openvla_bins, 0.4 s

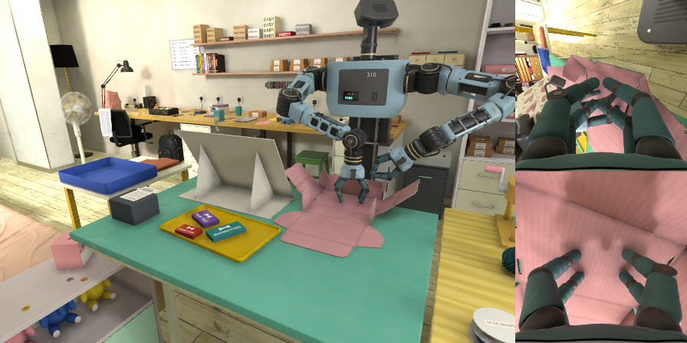R 343 97 1168, 3 95 32, 98 4 -19, 54, tips 18 -35 131, 19 36 131, -19 35 131, -19 -34 131. L 440 6 1171, -62 50 61, 61 79 -4, 3, tips 19 10 131, 19 -10 131, -19 -11 131, -19 3 129. Base. Camera 493, -3 -95 -32

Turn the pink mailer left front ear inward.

127 128 128 128 128 128 137 128 128 128 128 128 128 128 128 128 128 127 128 118 139 113 128 128 128 7 128 128 128 128 128 128 128 128 128 128 133 129 128 128 128
